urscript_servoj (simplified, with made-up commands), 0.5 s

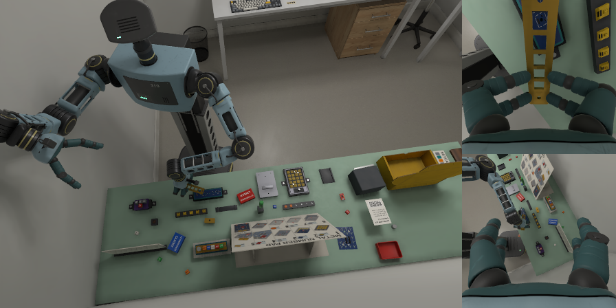R joints 88 9 -28 69 -95 112 -115, 510 -15 1400, 1 65 -76, 100 -7 -4, 112, tips 19 -66 131, 19 66 131, -19 66 131, -19 -66 131. L joints 44 42 -80 111 -129 82 63, 361 131 879, 1 0 -100, 99 -10 1, 20, tips 19 18 108, 19 -18 108, -19 -18 108, -19 18 108. Torso joints 829. Base. Camera 703 518 2055, -43 -16 -89, -23 97 -6
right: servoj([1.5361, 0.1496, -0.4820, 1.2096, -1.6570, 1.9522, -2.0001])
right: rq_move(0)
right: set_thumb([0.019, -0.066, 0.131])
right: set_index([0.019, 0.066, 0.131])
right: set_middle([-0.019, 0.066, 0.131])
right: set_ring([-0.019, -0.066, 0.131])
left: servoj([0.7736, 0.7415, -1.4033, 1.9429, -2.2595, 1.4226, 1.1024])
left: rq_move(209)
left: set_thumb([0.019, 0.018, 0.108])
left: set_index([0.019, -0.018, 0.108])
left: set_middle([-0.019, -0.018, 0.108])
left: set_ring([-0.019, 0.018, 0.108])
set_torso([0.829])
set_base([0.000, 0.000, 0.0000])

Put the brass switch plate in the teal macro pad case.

right: servoj([1.5363, 0.1498, -0.4825, 1.2077, -1.6576, 1.9522, -2.0020])
left: servoj([0.6392, 0.9708, -1.3268, 2.0497, -2.2820, 1.3363, 1.4487])
left: rq_move(243)
left: set_thumb([0.019, 0.002, 0.095])
left: set_index([0.019, 0.005, 0.086])
left: set_middle([-0.019, 0.005, 0.086])
left: set_ring([-0.019, -0.005, 0.088])
